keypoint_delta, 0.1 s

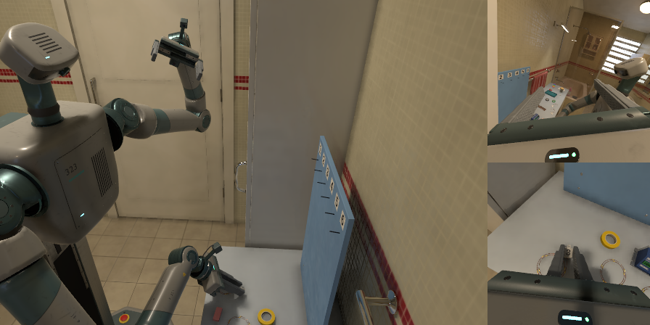R -3 933 708, 64 75 19, 28 0 -96, 21. L -193 250 958, 15 7 -99, -89 -43 -16, 128. Camera 952, 1 52 85, 100 -1 0

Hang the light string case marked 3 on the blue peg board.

R499481501506498493502498506 L500500500500500500500500500
